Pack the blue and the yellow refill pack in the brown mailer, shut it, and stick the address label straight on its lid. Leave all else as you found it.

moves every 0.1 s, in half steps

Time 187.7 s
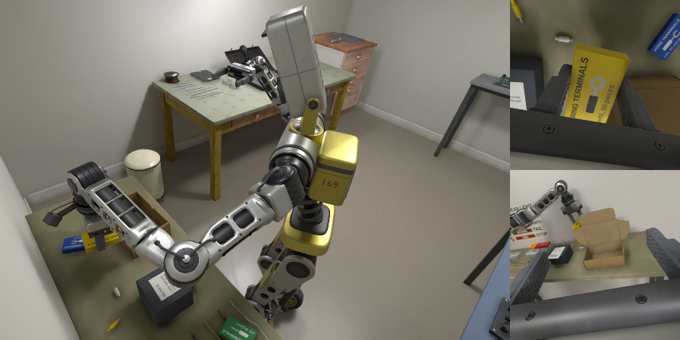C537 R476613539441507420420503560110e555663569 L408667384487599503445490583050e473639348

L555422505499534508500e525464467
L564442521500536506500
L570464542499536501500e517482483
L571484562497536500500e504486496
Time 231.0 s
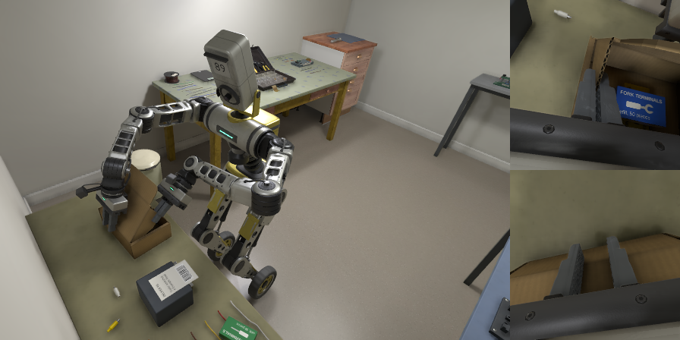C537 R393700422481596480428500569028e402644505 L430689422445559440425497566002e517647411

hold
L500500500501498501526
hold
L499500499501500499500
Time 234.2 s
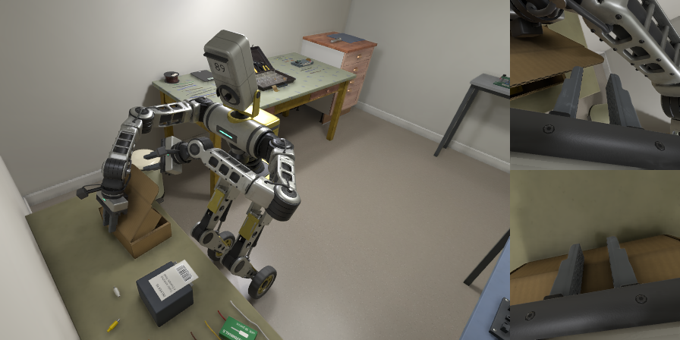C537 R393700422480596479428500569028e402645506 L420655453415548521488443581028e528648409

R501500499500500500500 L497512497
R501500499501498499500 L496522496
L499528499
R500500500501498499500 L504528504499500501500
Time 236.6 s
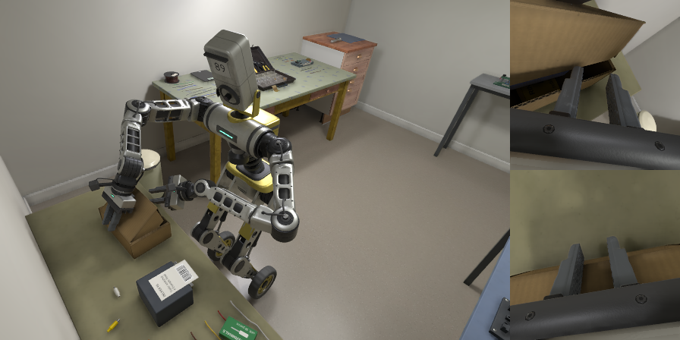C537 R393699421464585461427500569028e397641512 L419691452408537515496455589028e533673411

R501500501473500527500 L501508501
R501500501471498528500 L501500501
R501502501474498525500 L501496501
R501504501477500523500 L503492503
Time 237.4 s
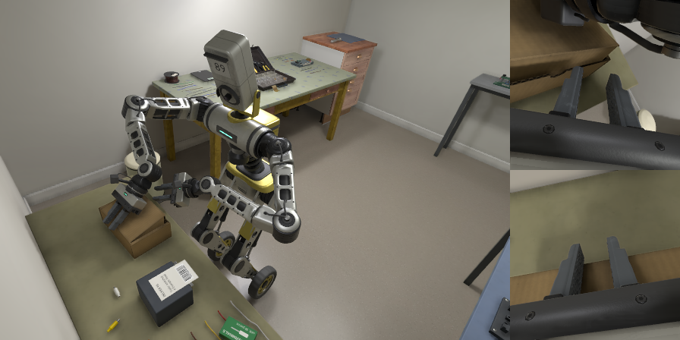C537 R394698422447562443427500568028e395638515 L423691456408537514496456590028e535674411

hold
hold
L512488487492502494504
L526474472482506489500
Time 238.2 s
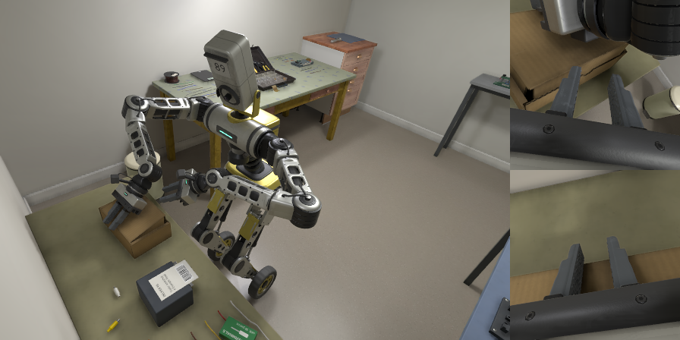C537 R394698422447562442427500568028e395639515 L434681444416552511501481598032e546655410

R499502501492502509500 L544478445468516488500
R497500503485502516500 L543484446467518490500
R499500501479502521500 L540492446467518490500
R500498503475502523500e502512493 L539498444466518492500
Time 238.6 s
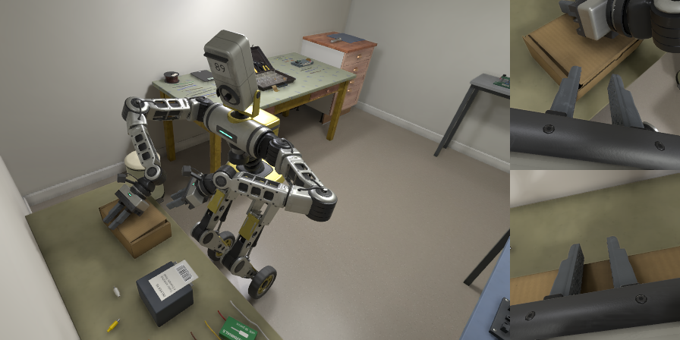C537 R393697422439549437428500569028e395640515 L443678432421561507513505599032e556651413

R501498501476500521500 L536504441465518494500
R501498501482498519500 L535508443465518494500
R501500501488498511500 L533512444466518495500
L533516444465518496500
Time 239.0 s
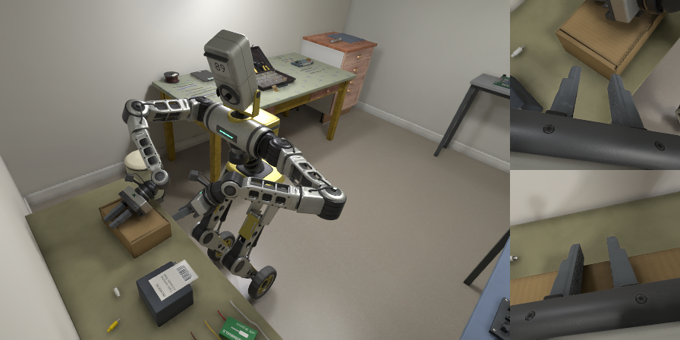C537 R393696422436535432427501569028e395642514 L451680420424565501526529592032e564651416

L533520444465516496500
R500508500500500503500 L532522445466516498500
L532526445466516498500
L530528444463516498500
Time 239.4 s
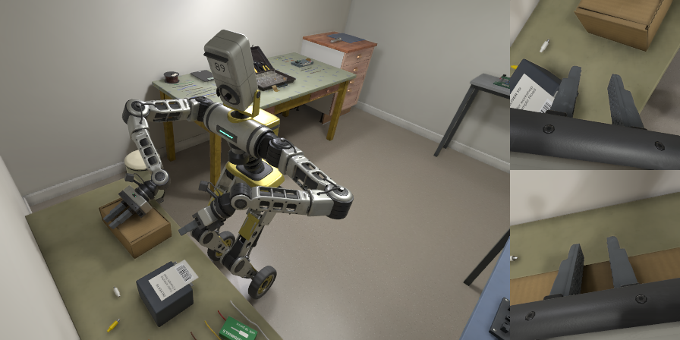C537 R393696422436535432427500569028e395642513 L458685408425566493537550578032e571654419

L529532445463514498500
L530532447465514496500
L531534448463514495500
L528532451463512495500
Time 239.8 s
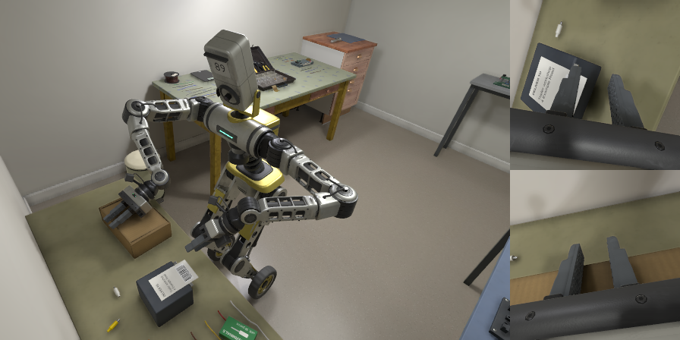C537 R394696422436535432427500569028e395642513 L465692397426565483546568557032e576656422

L525530456469510495500
L522526464475508496500
L514514480485504498500
hold
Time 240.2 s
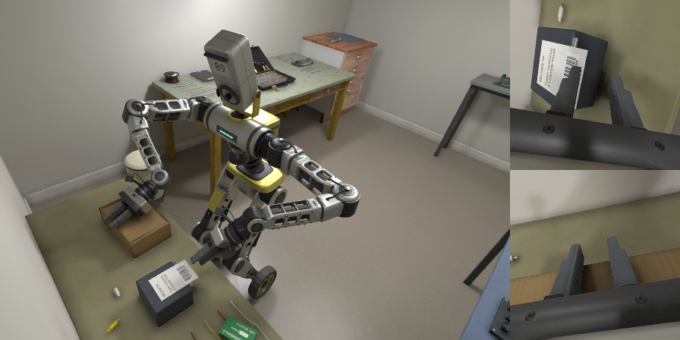C537 R394696422436535432427500569028e395642513 L469696391426563477550575544032e578656424

hold
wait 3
L497502500
hold
L499500499
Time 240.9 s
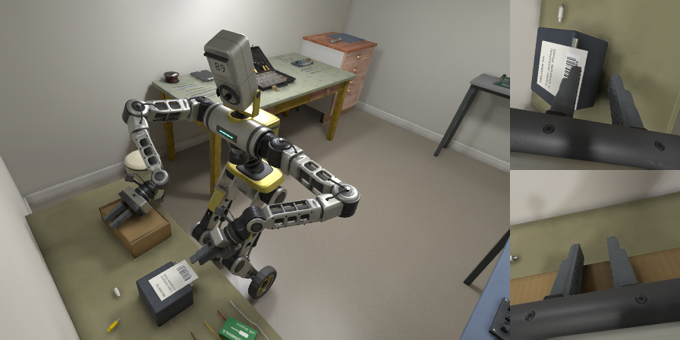C537 R394696422436535432427500569028e395642513 L469696391426563477550575544032e578656424

hold
L499500499
R500504500499500501500 L497502497
R497492500504500496500 L489502491
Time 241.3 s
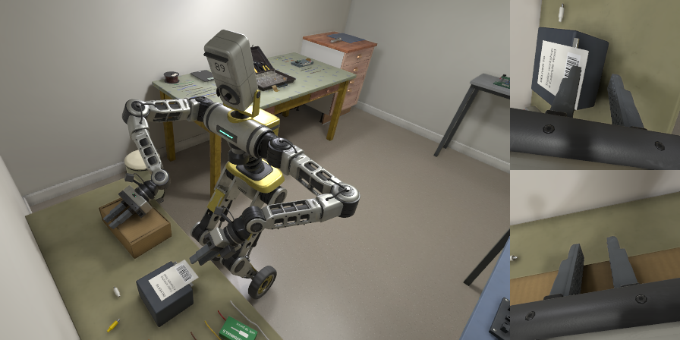C537 R394696422436536432427500569028e395642514 L469696390426563477550575544032e578656424

R497476500510498491500 L480502483
R496468504513492491500 L474502477
R495474510515486492500e492482518 L473502476e470492481
R494484514517478493500e483466542 L477502480
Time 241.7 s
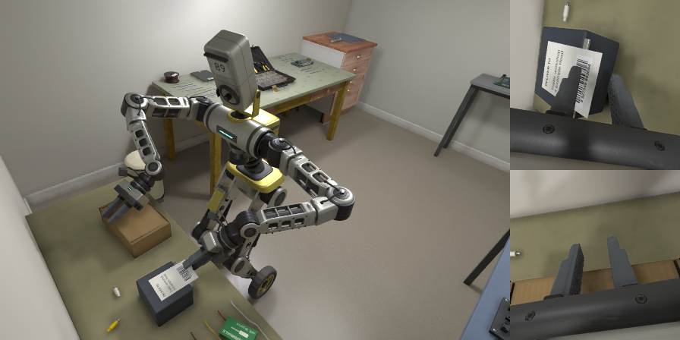C537 R393691423442546433424498565028e393637518 L464697386426564477550574544032e573656420

R493490519517470493500e481464551 L481500485
R494492524516468494500 L491500492
R494496524519470494500 L497496497
R495494521519470494500 L500488500
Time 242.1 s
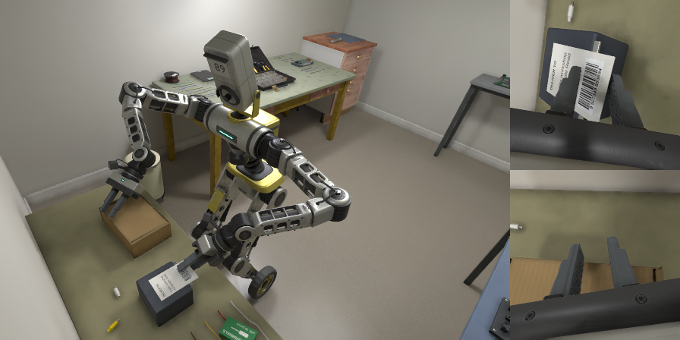C537 R391689428460558429411495546028e389630529 L461697384426563477550574544032e570656419

R496494522517470493500 L501482501
R494494524517470493500 L501480501
R493492525519468494500 L501484501
R493492525517468495500e490498533 L500490500
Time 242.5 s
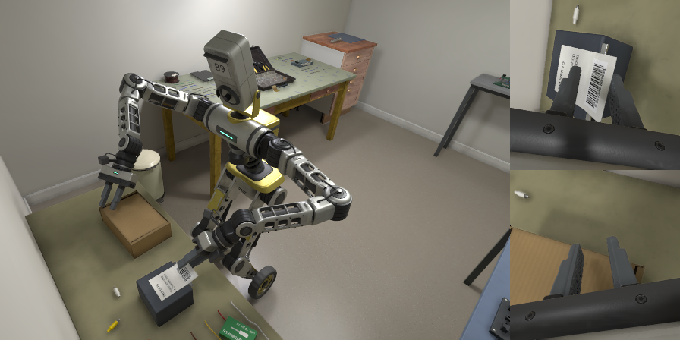C537 R390688433479569431403495524028e388625538 L461693384426563477550574544032e571655419

R496494525517468495500e484514530
R494496527519470494500
R496494525519470494500
R497494524516470494500
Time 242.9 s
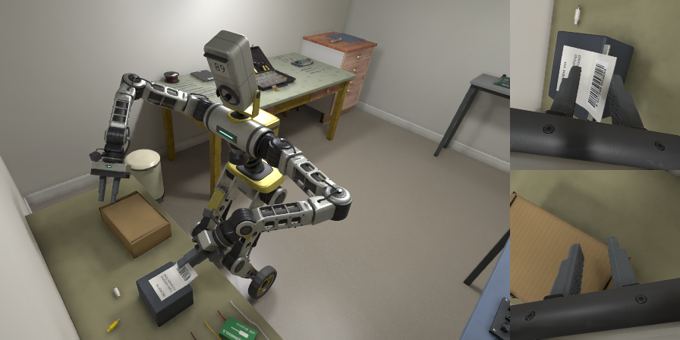C537 R389686438497578437400497501028e385629543 L461692384426563477550574544032e571655419

R497496521514474495500
R498498513509484498500
hold
hold
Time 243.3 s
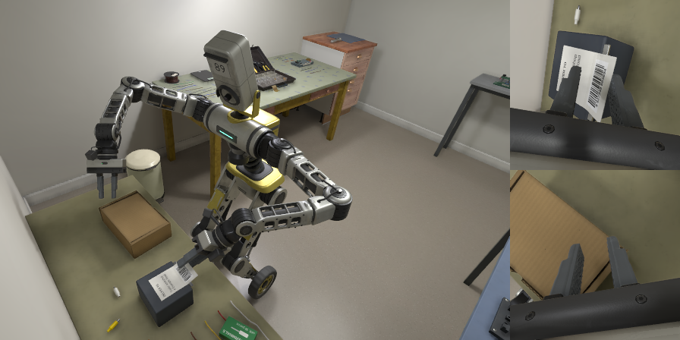C537 R388685441506582443401500489028e383632544 L461692384426563477550574544032e571655419

hold
L500500500499500499468
hold
L500500500500500500500
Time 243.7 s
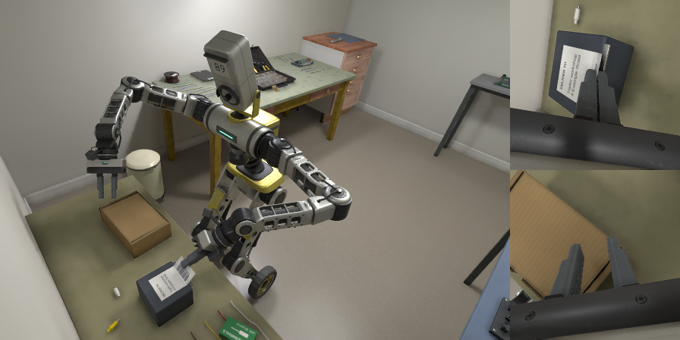C537 R388685441506582443401500489028e383632544 L461692384427564477551574544000e570655419

hold
hold
hold
L501494501
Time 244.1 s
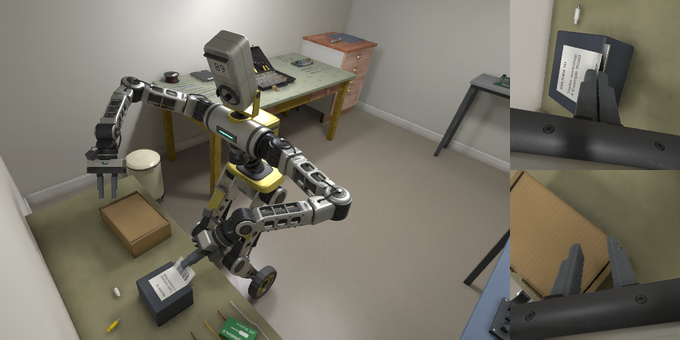C537 R388685441506582443401500489028e383632544 L461692384426564477551574544000e570655419

L501480501
L503464503
L504454504
L504448502
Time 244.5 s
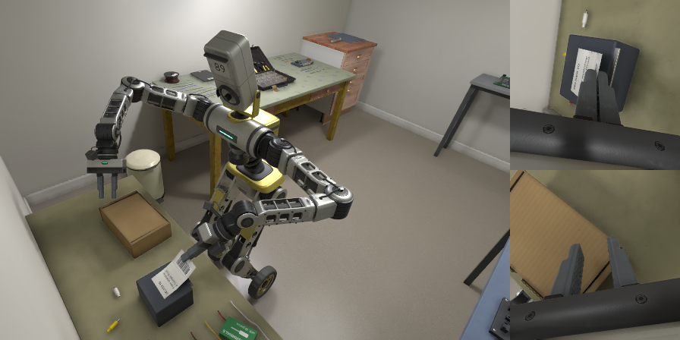C537 R388685441506582443401500489028e383632544 L462684385426564477551574544000e571654419

R500500500 L504442502
L501442504
L499448508
L492460512
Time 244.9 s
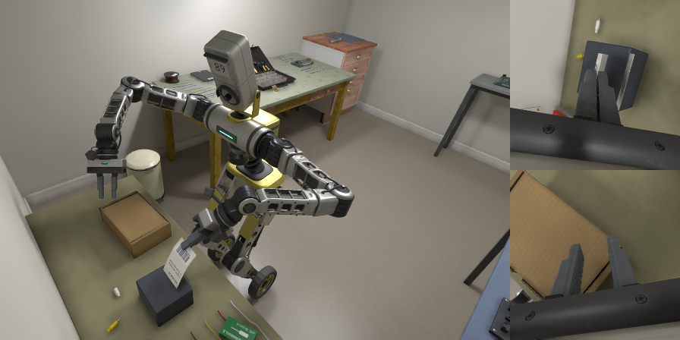C537 R388685441506582443401500489028e383632544 L462672386426564477550574544000e571652419

L483476520
L468488534500498500500
L452496548
L437500561500498500500e452482479
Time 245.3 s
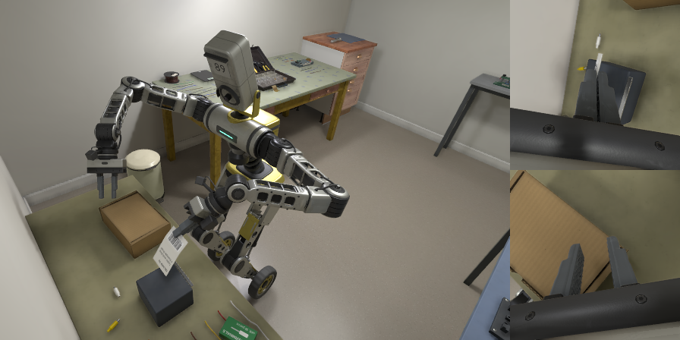C537 R388685441506582443401500489028e383632544 L454670394427564476550574544000e566650417

L429504571500496500500e439478477
L428502575500496500500e429476477
L428502575500496500500e420478480
L426502574e413478483
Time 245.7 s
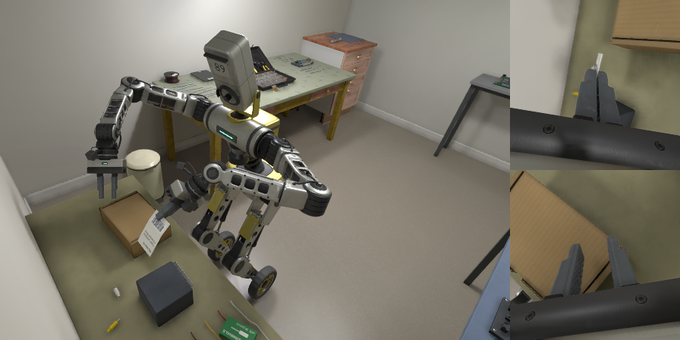C537 R388685441506582443401500489028e383632544 L438671410428564474549574546000e551645412

L426502574500496500500
L426502574
L426502574501496501500
L429502574
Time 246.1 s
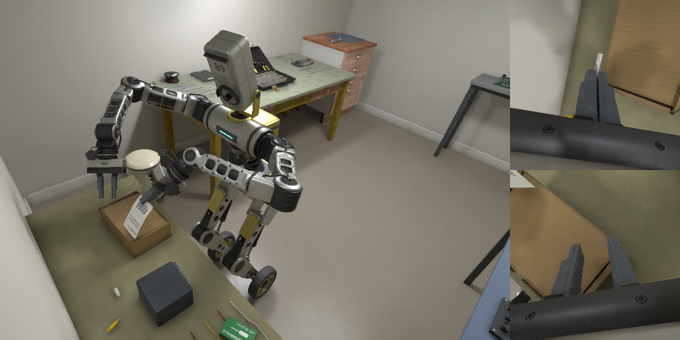C537 R388685441506582443401500489028e383632544 L422671426428564472548574547000e529641410

L429502574500498500500e401480518
L438500563500498500500
L453500547500498500500
L473500527
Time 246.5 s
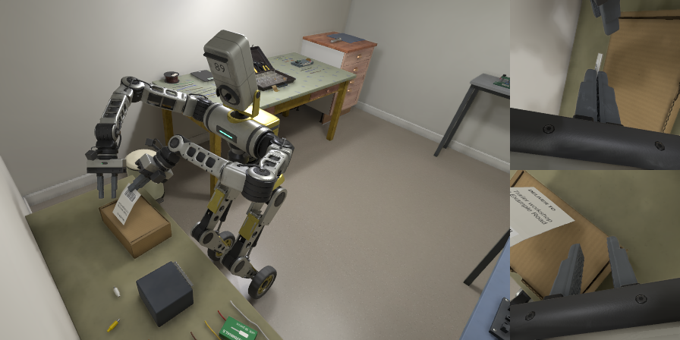C537 R388685441506582443401500489028e383632544 L410671438429564471547574548000e510638414

L489500512
hold
hold
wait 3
L501502499
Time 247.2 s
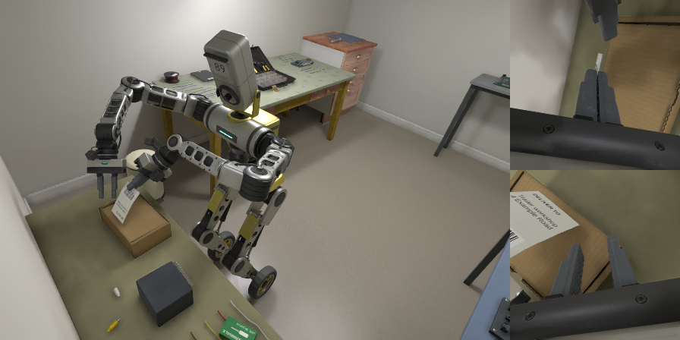C537 R388685441506582443401500489028e383632544 L409671439429564471547574548000e509638415

hold
hold
hold
L501516501500498500500
L501532501
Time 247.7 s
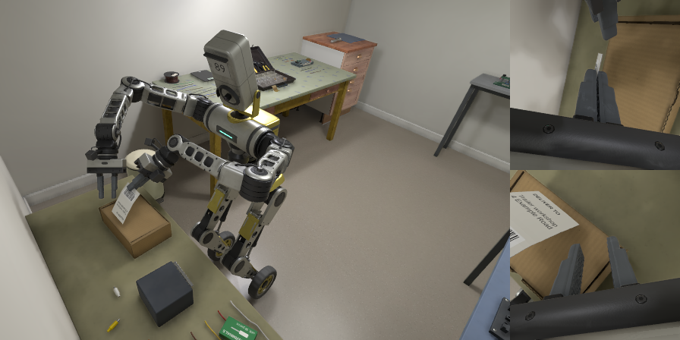C537 R388685441506582443401500489028e383632544 L409673439429564471547574548000e509639415

L502542506
L508540509
L512538513
R503500497 L513536512
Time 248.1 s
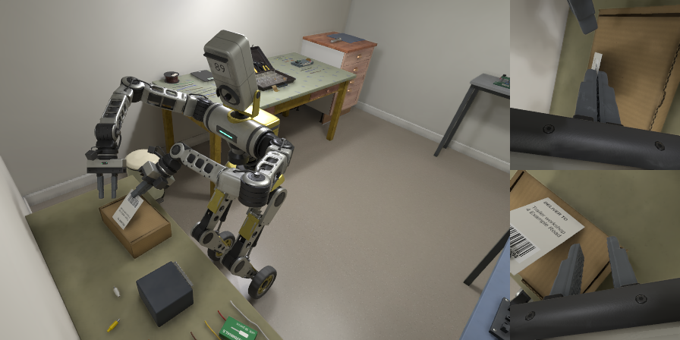C537 R388685441506582443401500489028e383632544 L411681441429564471547574548000e508643414

R513504488 L512534511
R528510475 L509532510
R544516459500502500500 L508532509
R556522448 L507532507e497510500
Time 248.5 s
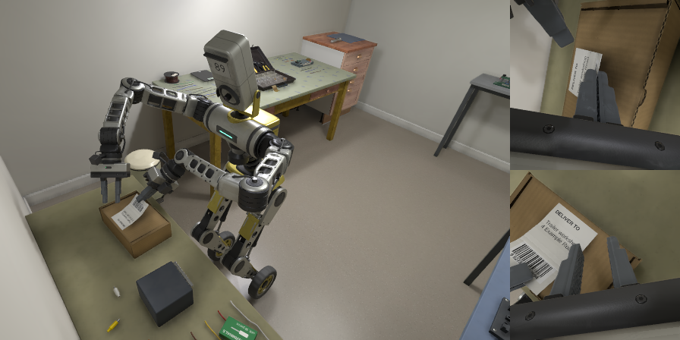C537 R394687436506582443401500489028e385631538 L413689443429564471547574548000e508647414

R553528451 L507530505
R542532460e520500453 L507524505
R526530475 L504514504
R513528488
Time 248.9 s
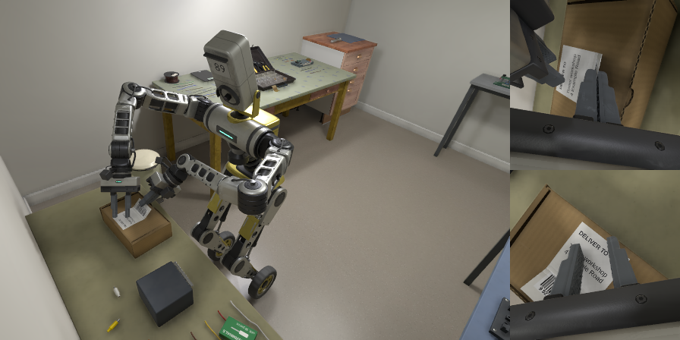C537 R403693427506582443401500490028e389632528 L414694444429564470547574548000e507649413

R504524496
R501518499 L500500500
R500514500
hold
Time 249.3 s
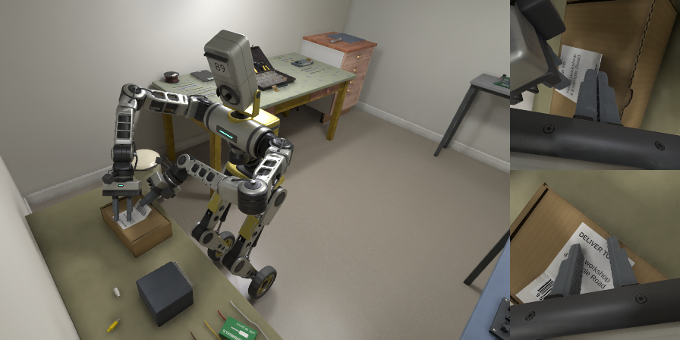C537 R404696427505581442401499490028e389633527 L414694444429564470547574548000e507649413

hold
R504514502 L500498500500500500512
R505514503
R505514503
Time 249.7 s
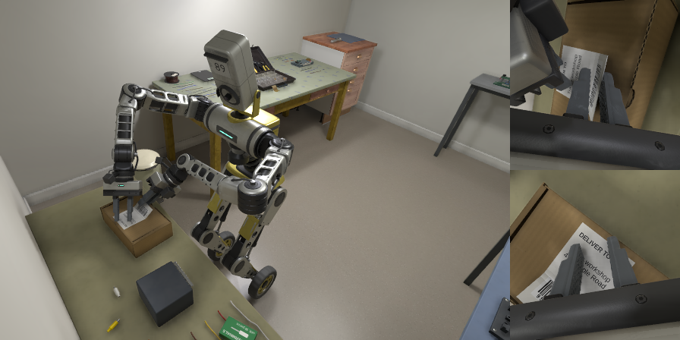C537 R404696427505581442400499490028e389632527 L414694444429564470547574548012e507649413

L501500501
L511500512
L523500523
L534500532
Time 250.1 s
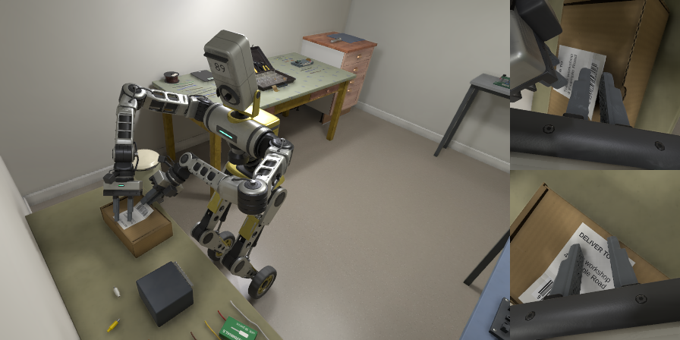C537 R404696427505581441400499490029e389632527 L417693447429564470547574548012e507649413

L539500538500500500500
L534504532501504501500
L523512523505508506500
L515524511511514509500
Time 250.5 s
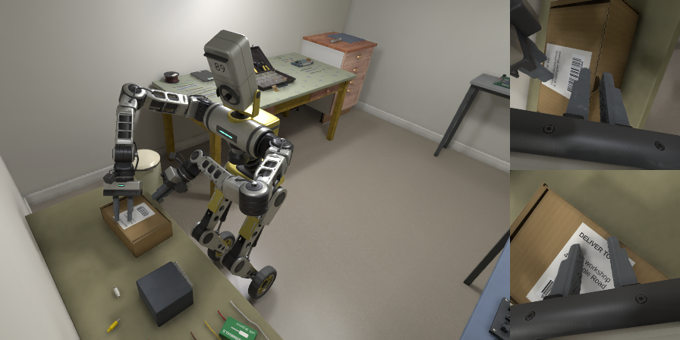C537 R404696427505581441400499490029e389632527 L424694454427563474546574548012e509651413

L510532502513520512500
L507536496516524515500
L506536495515524516500e573536486
L501524492511518512500
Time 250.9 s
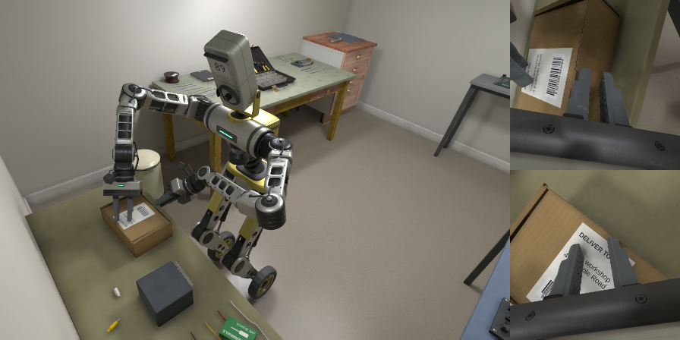C537 R404696427505581442400499490029e389632527 L425702454418556492546574548012e523659409

R507514505 L494514490
R513514512 L493506493501502501500
R523514523
R528514529
